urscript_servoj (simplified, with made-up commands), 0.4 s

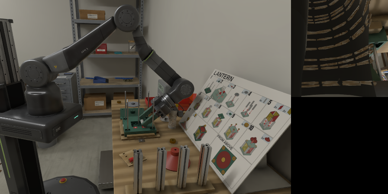R joints -18 66 65 -5 99 -5, 510 57 45, -70 -32 -64, 41 -91 0, 59. Torso joints 479. Base. Camera 688 -660 406, -22 92 -32, 97 24 3
servoj([-0.3120, 1.1509, 1.1375, -0.0872, 1.7204, -0.0847])
rq_move(117)
set_torso([0.479])
set_base([0.000, 0.000, 0.0000])

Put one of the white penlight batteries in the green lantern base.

servoj([-0.3113, 1.1285, 1.1519, -0.0864, 1.7245, -0.0861])
rq_move(106)
